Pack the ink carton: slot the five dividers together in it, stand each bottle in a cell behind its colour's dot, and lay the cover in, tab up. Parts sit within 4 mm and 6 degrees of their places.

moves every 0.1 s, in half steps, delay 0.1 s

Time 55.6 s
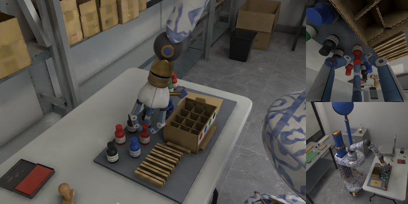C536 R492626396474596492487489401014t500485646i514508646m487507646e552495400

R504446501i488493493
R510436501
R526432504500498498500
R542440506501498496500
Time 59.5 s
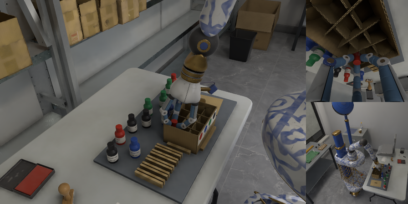C536 R514625400473596493488489401018t500483645i515509645m485509645e562490403

Ri506502502m497501501
hold
R502500500t500493502i508503503m495502501
R500492500t500493502i508503503
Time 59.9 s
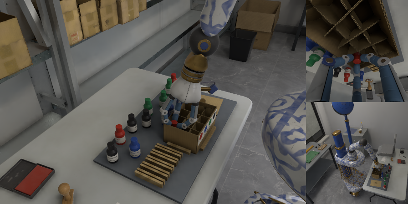C536 R514625400474596493488489401022t500481645i516510645m484509646e562489403

R500480500t500498501i508502503m496502501
R500468500t500502499i500499500
R496466497t500503499i497499499m499500500
R485474492504498499500t500501500m501500500
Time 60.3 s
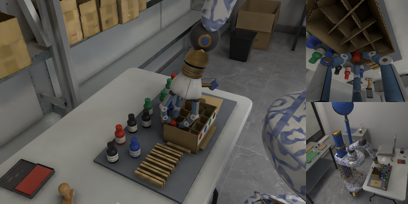C536 R514620400474596493487489401031t500477646i522511647m480511646e566486402

R468484481508496497500
R446492468513494496500
R431500460513494496500
R422504454515494496500
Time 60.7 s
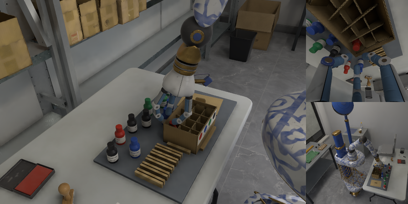C536 R505617395476597499491496400029t500478647i520511647m481511646e556484390

R422506452515494496500e430516409
R432506456514494498500e441518417
R442508465514494498500e454518429
R461506478510494497500e469516449
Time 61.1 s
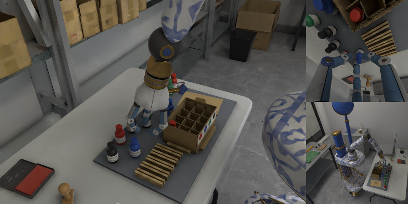C536 R489619386479597508496507400029t500478647i520511647m481511646e543488373

R478502487506496499500e484508469
R491502493e492504485
R498502498502500500500e497502493
hold
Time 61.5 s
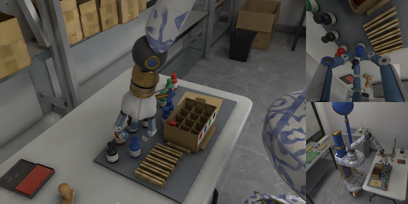C536 R485620383480597511498511401029t500478647i520511647m481511646e540490369

hold
hold
R500516502
R500530502t500502500i497499500m502499500
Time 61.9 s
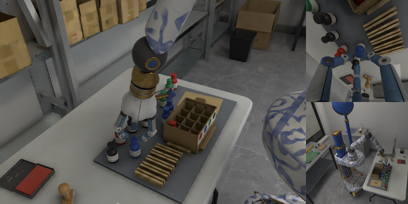C536 R485620383480597512498512401029t500478647i520511647m481511646e539490369

R500528500t500503499i496498499m504498499
R500520500t500502500i498499500m501499500
R502510500t500503499i496498499m503498499
Rt500507498i492495497m508496497
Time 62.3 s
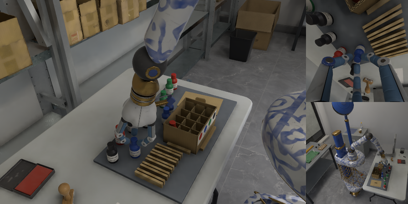C536 R485626383480597512498512401023t500480646i517510646m483510646e537494368

Rt500500501i501500500m500500501
R500500500t500498501i502501501
Rt500501499i497499499m502499499
Rt500508497i490495496m509495496
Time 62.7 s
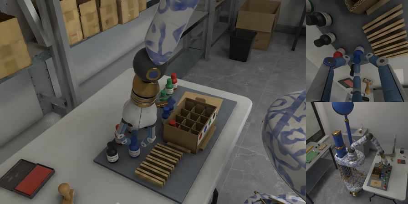C536 R485626383480597512498512401021t500481647i516509646m484509647e537494368

Rt500511495i486492493m513492493
Rt500499500i501500500m501500500
Rt500503499i496498498m505497498
Rt500507497i491495495m510494495
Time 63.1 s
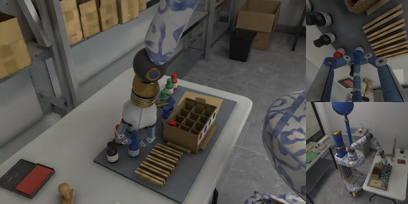C536 R485626383480597512498512401016t500483646i513507645m486508646e537494368

Rt500509496i488494494m511493494
R500496500i489494494
R500484500
R502470502
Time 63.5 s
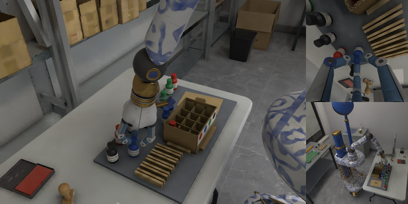C536 R485625383480597512498512401014t500484645i513507645m487508645e537493368

R513456510
R526446518498500498500
R542440532
R556442544498500498500
